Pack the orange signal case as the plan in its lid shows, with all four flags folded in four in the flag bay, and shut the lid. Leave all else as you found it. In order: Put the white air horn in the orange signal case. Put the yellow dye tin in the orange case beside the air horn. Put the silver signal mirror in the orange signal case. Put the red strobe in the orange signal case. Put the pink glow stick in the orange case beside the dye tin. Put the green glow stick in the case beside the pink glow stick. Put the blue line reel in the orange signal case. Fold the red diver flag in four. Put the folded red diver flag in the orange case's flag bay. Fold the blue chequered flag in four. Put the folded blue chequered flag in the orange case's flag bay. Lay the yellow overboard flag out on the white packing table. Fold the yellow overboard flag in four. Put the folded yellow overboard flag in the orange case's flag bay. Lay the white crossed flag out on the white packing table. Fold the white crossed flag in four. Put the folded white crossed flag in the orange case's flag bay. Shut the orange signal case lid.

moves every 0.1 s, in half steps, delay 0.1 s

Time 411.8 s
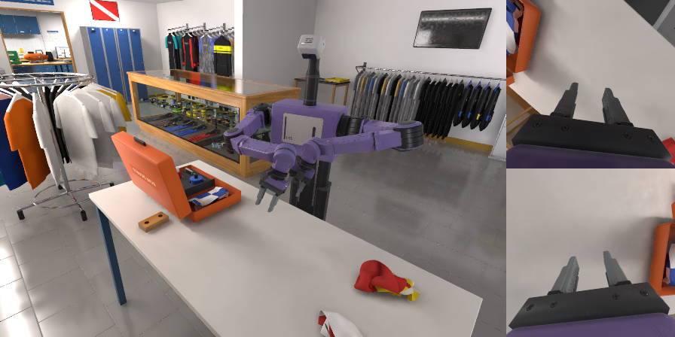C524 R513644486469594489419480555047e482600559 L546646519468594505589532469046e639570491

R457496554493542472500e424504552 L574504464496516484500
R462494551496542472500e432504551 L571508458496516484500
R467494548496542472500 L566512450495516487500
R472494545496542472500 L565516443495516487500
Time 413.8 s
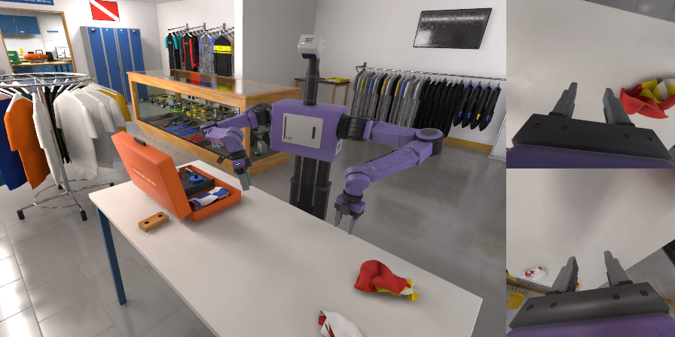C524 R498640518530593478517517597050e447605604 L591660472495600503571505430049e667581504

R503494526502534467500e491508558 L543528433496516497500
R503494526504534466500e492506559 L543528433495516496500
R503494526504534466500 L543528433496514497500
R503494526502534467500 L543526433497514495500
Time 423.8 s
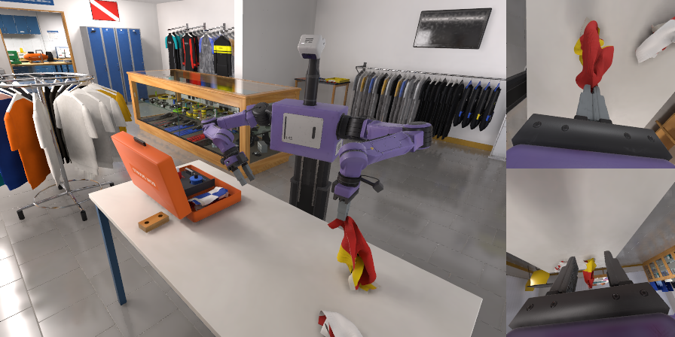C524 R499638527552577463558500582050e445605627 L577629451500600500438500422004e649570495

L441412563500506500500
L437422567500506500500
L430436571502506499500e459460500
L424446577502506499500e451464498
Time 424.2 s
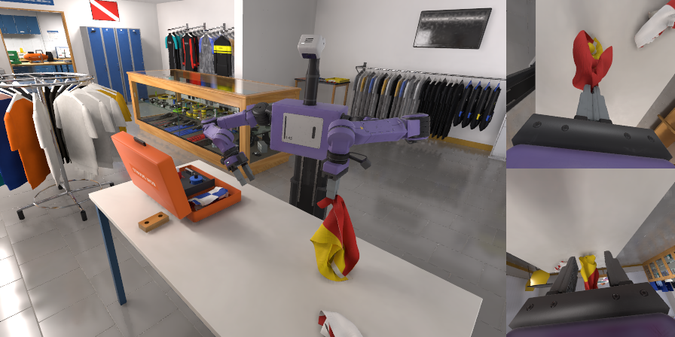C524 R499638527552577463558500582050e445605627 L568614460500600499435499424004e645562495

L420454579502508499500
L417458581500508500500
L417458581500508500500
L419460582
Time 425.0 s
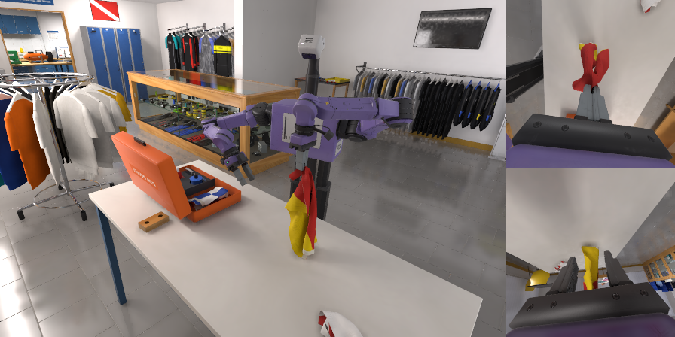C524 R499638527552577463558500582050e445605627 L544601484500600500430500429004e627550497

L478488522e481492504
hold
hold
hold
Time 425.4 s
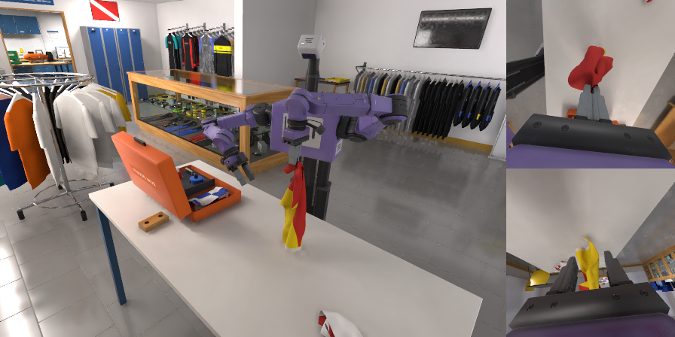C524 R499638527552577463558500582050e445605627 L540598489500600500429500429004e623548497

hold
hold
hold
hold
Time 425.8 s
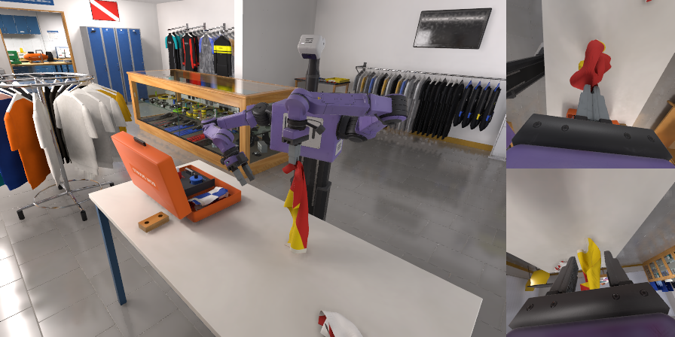C524 R499638527552577463558500582050e445605627 L540598489500600500429500429004e623548498

hold
hold
hold
hold
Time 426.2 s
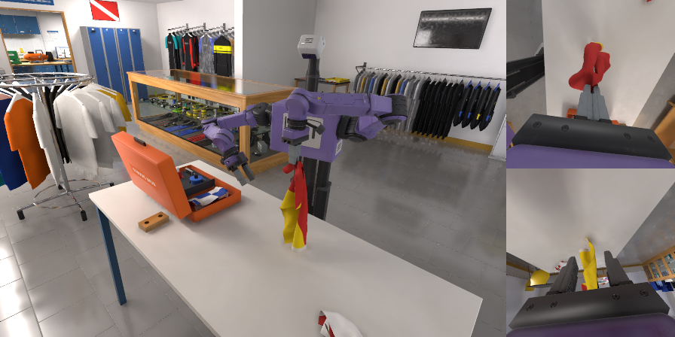C524 R499638527552577463558500582050e445605627 L540598489500600500429500429004e623548497

hold
hold
hold
hold
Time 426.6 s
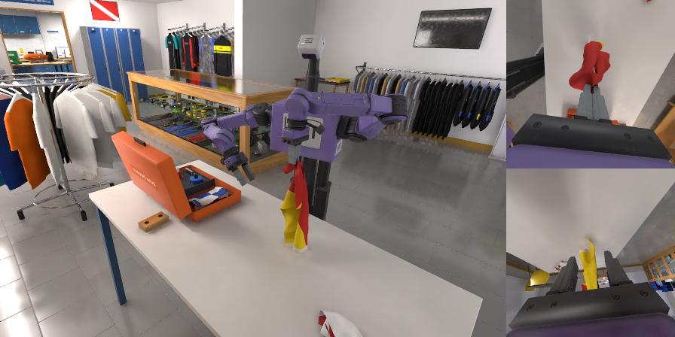C524 R499638527552577463558500582050e445605627 L540598489500600500429500429004e623548497

hold
hold
hold
hold
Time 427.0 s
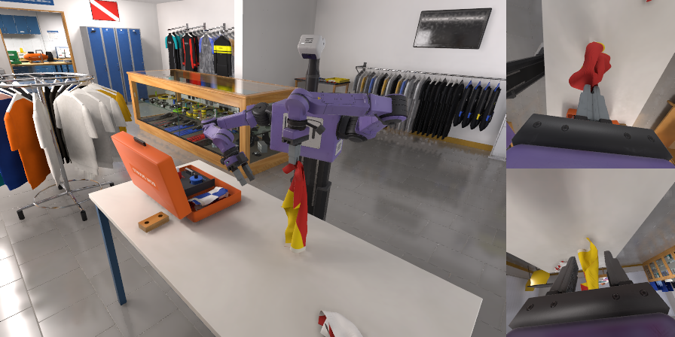C524 R499638527552577463558500582050e445605627 L540598489500600500429500429004e623548497

hold
hold
hold
hold
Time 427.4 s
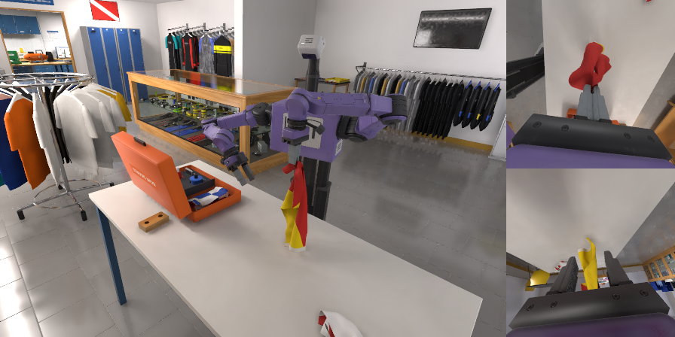C524 R499638527552577463558500582050e445605627 L540598489500600500429500429004e623548497

hold
hold
hold
hold
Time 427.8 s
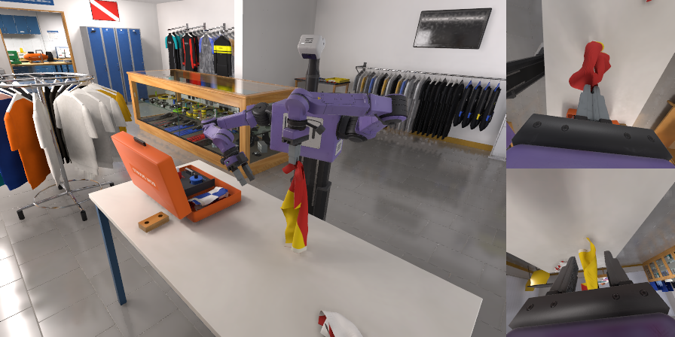C524 R499638527552577463558500582050e445605627 L540598489500600500429500429004e623548497

hold
hold
hold
hold
hold
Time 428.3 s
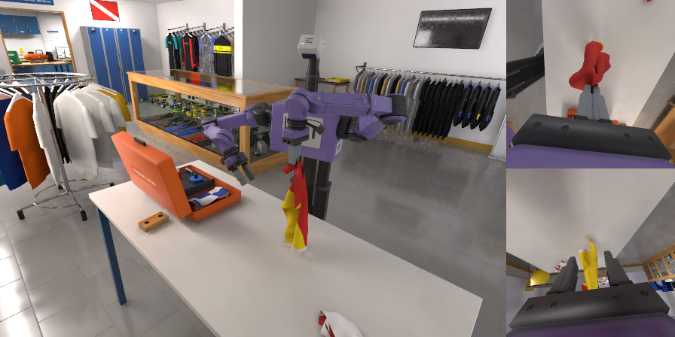C524 R499638527552577463558500582050e445605627 L540598489500600500429500429004e623548497

hold
hold
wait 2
R505494497499500498500
R510486492498502497497
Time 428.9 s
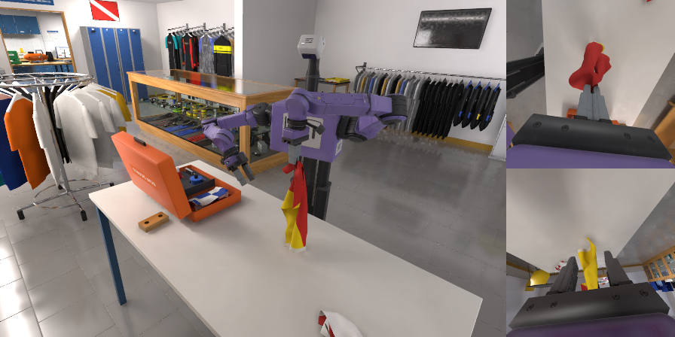C524 R499638527552577463558500582050e445605627 L540598489500600500429500429004e623548497

R517474486493504492500
R525462479491506489500
R535450472487506484500
R542442468486508483497e496486481
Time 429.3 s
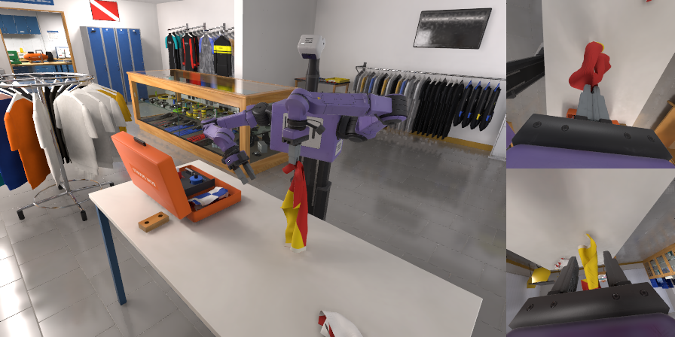C524 R501635525554574460559500581047e445605626 L540598489500600500429500429004e623548497

R544436464485508481500
R546432463484508479500
R546432463484508479500
R546432463484510479496
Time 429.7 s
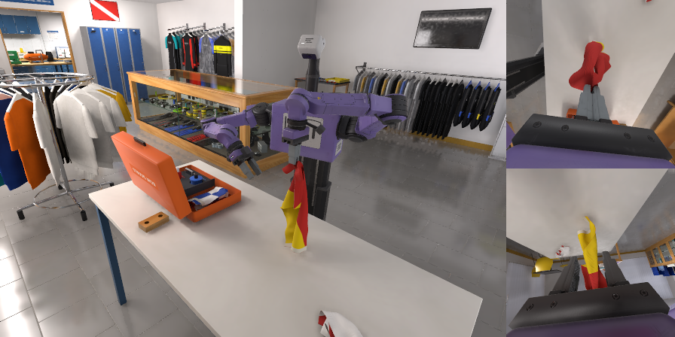C524 R507626519559565452562501578044e444603623 L540598489500600500429500429004e623548497

R546432463484510479500
R546430463482510480500e504510470
R546430463482510480500e507512467
R546430463482508480497
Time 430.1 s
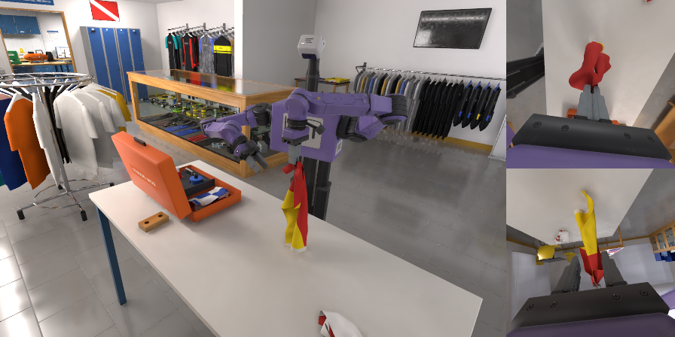C524 R514616514563555444566501575040e445604618 L540598489500600500429500429004e623548497

R541436466484508479500
R536444471486508483500
R529456477489506485500
R521468484492504490500
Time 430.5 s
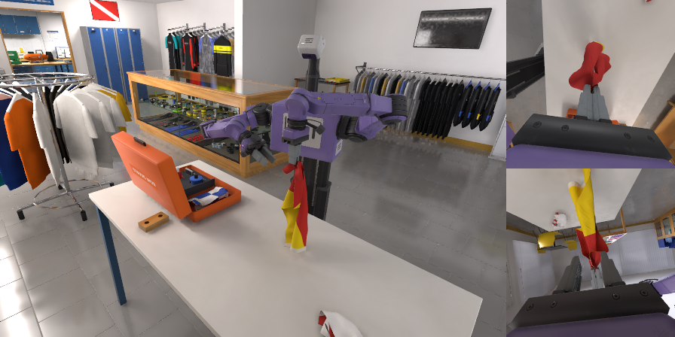C524 R521606508565543437570500572037e446605613 L540598489500600500429500429004e623548497

R511480491494502494500
R504490495
hold
hold
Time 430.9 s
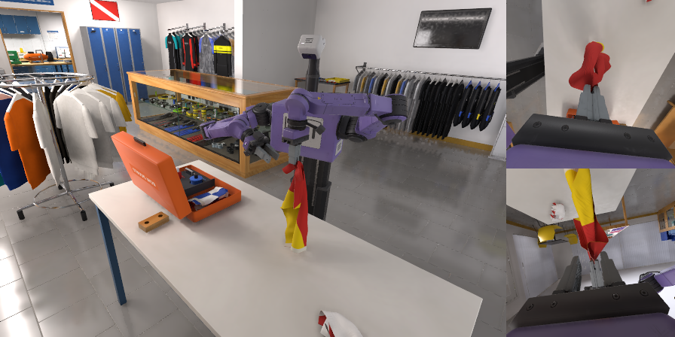C524 R523601506565538434571500570037e446605611 L540598489500600500429500429004e623548497

hold
R503502496500500500497
R507504492
R513506482
R518506474500500500494e513512465
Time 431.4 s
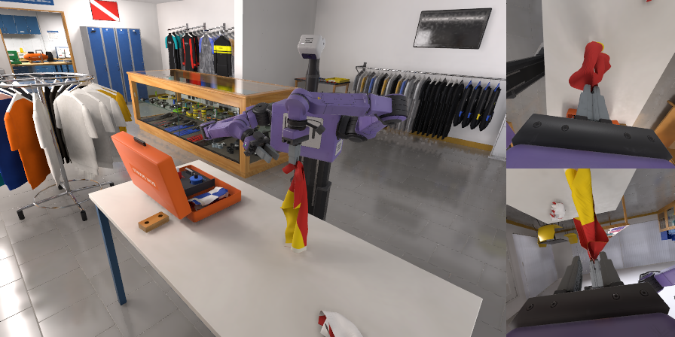C524 R523602505565537434571500570034e446606610 L540598489500600500429500429004e623548497

R524508466e517516456
R529512461
R530514460
R531514462
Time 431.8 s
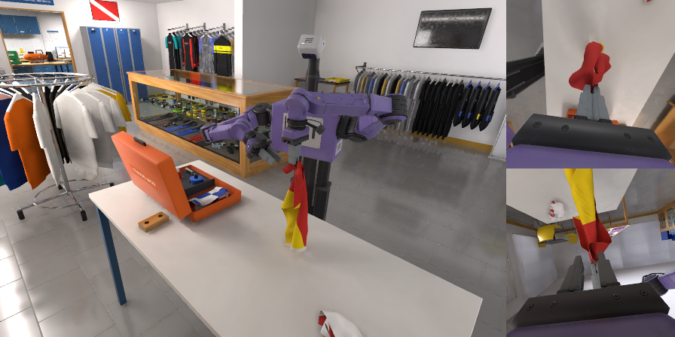C524 R527603501566537434571500571028e448608605 L540598489500600500429500429004e623548497

R531516465
R530514467
R528514473
R523512476
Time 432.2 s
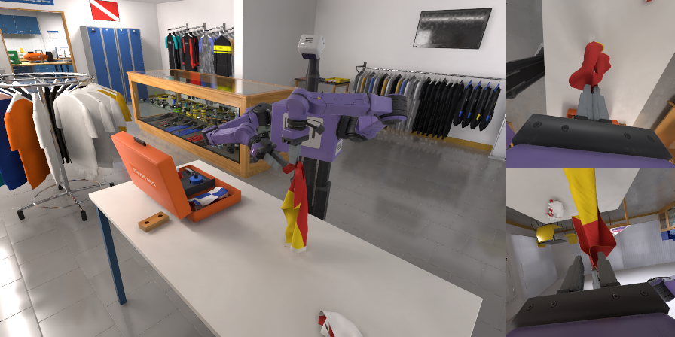C524 R531605495565537434571500571028e451609598 L540598489500600500429500429004e623548497

R518510483e515512478
R512508489
R508504493
hold
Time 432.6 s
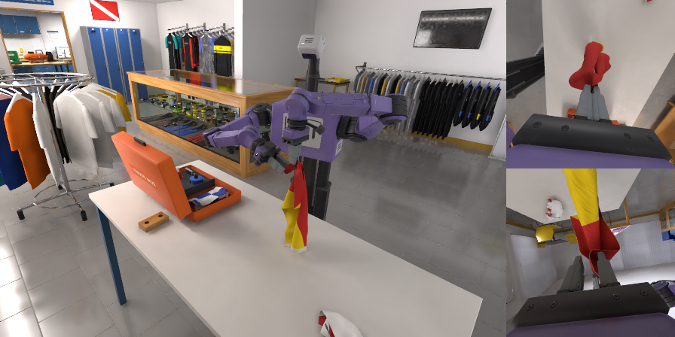C524 R535607491565537434571500571028e453610594 L540598489500600500429500429004e623548497

R502500499
hold
hold
R500500500500500500472
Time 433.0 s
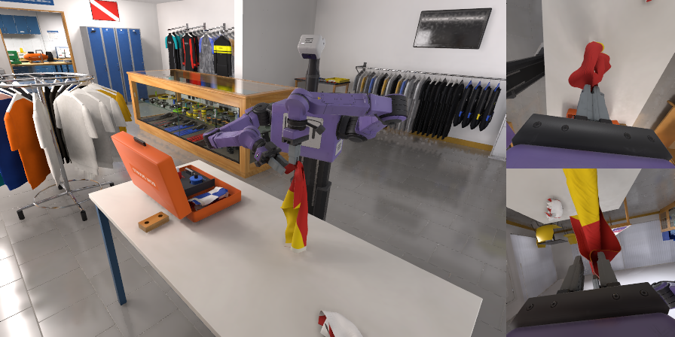C524 R535607491565537434571500570028e453611593 L540598489500600500429500429004e623548497

hold
hold
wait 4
L500500500500500500504
hold
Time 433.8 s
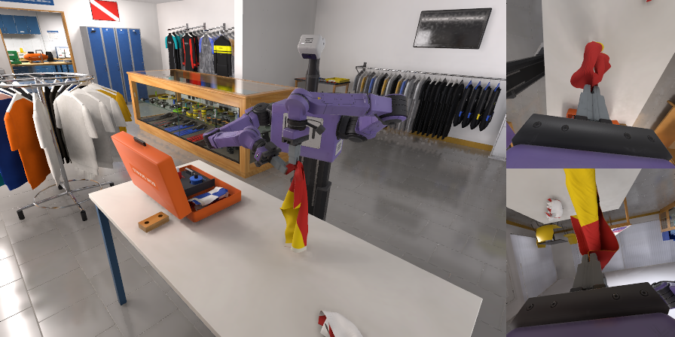C524 R535607491565537434571500570002e453611593 L540598489500600500429500429004e623548497

L500500500500500500512
hold
L501500502500500500515
R498498501 L502500499
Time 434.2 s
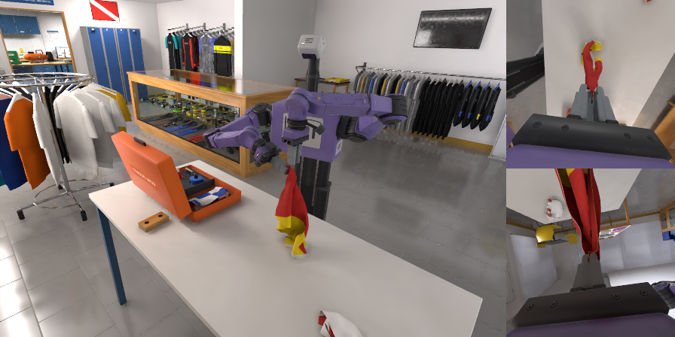C524 R535607491565537434571500570002e453611593 L540598489500600500429500429029e623548497

L505498497500500500507
R496496505 L512498489
R493492508 L522496481
R489488513 L532494471
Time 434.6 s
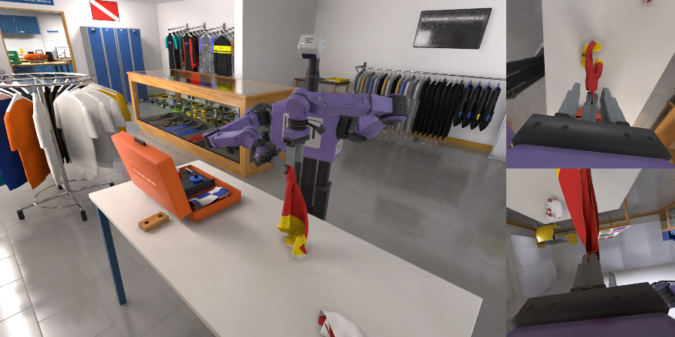C524 R535607491565537434571500570002e453611594 L540598488500600500429500429038e624548497

R485484518501500502500 L540492461501500502500
R483476519505500504500 L543496458505500504500
R482470521507500508500 L545502457510500510500
R485460522511500512500 L542512461516500516500e555544488
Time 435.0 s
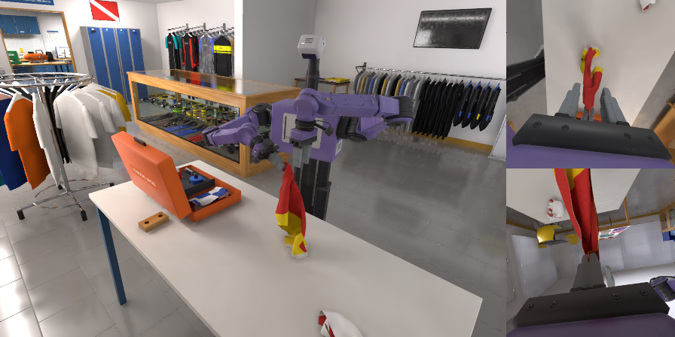C524 R532604494565539434571500570002e451609596 L546597483498600501429500429038e628550497

R487452521515500515500 L540520461522500522500
R489446522517500518500 L538528465526500527500
R489442522520500519500e496434477 L536530466528500530500
R490440524521500521500e500432475 L534530467532500533500
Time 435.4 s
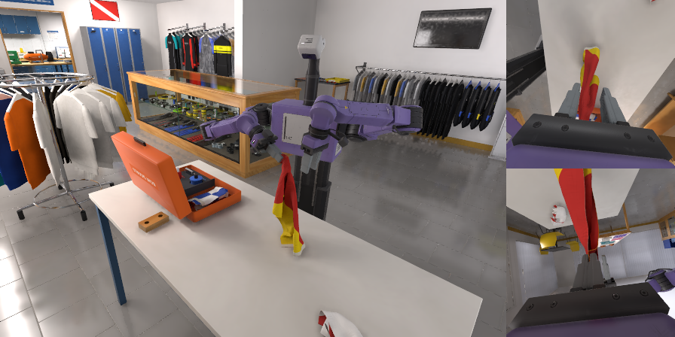C524 R530597497561548438571500570002e449601595 L552600477487598513429500430038e637557495

R490438524521500521500 L533530468532500533500
R490438524522500522500 L531530469532500533500
R489440522522500522500 L530532472532500533500
R489442522522498522500 L527532474530500534500
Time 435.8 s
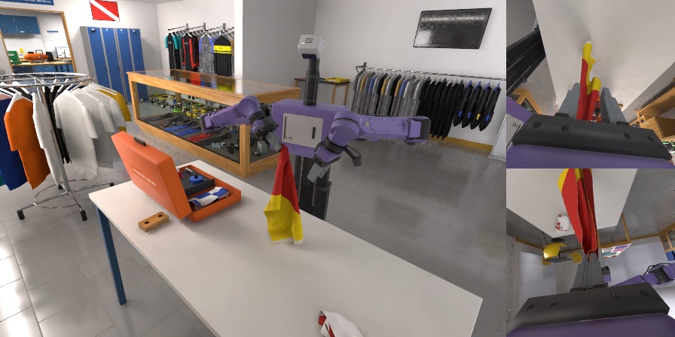C524 R529588501555562444571500570002e449590591 L557605472471591530429500430038e646565495

R488444520521500521500 L521536479530500534500
R488450520521500521500e520430478 L514540488532500533500
R489454517521500521500e522432478 L506544494531500531500
R489456517522500522500e523436480 L500548500531500531500
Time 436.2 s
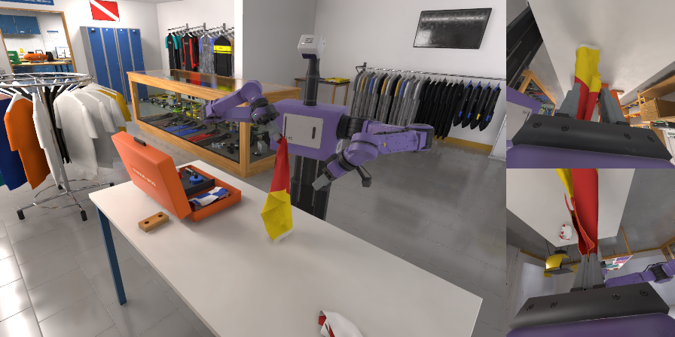C524 R527580504548573452571500570002e451578588 L560611469456578544429500430038e651573495

R490458515522500522500 L497548502531498531500
R491460517522500522500 L496550505532498533500
R491460517520500523500 L496548505532498533500
R490462515519500522500 L496546505529500532500
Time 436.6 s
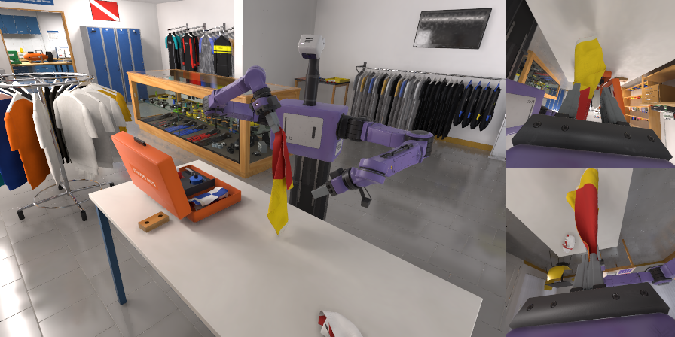C524 R525573506539584461571500570002e455568585 L560618469445561556429500430038e652579495

R489464513517500518500 L497542504525500528500
R491472509515500515500 L497534504519500522500
R493480508510500510500 L497524504516500516500
R497488506 L498514501
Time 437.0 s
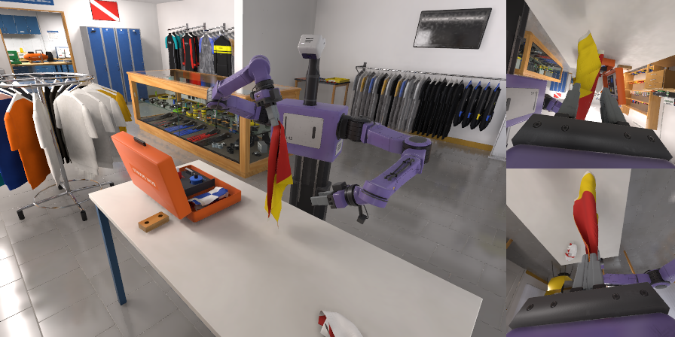C524 R524568508530590469571500570002e460558583 L559624470437545563429500430038e652585494

hold
R499498503501500502500
hold
hold
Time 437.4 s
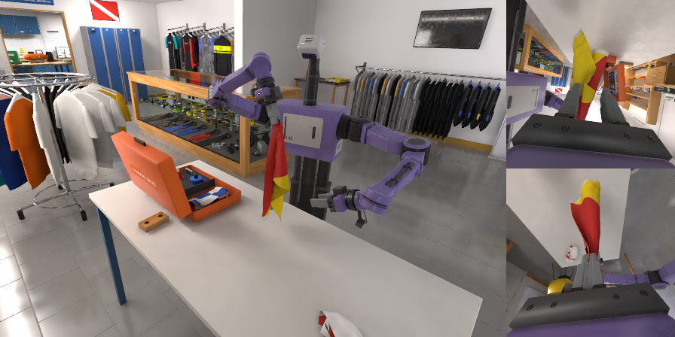C524 R524567509529591471571500570002e461556583 L559626470436541565429500430038e651587494

hold
hold
hold
hold
